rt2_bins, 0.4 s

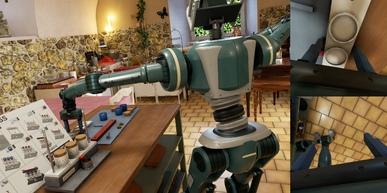R 349 -330 982, 0 0 -100, 0 -100 0, 110. L 410 667 890, 0 0 -100, 49 87 0, 69. Base. Camera -883 568 1341, 94 -23 -25, -27 -95 -13

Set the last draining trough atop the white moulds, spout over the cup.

0 128 128 128 128 128 128 0 128 128 128 128 128 128 142 128 128 128
